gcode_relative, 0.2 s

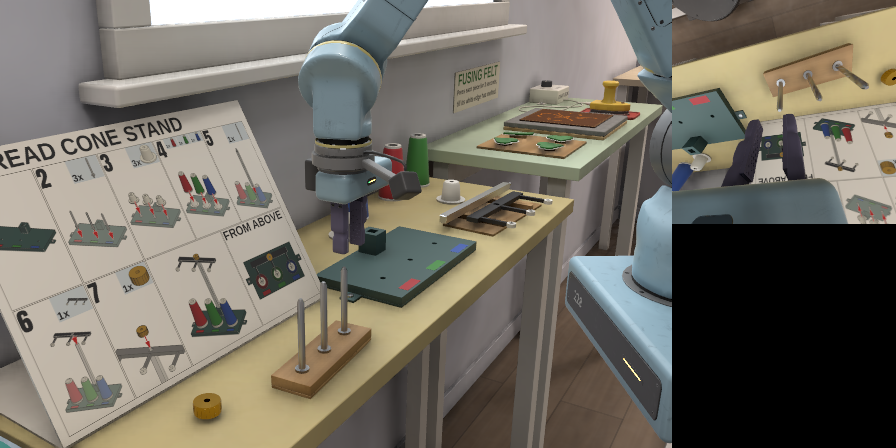R 497 39 137, 0 0 -100, 55 84 1, 25. Camera 504 806 420, 0 -95 -32, -100 0 -1

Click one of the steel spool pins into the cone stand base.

G91 G1 X1.9 Y0.1 Z-16.1 A0.0 B0.0 C0.0 S24.2
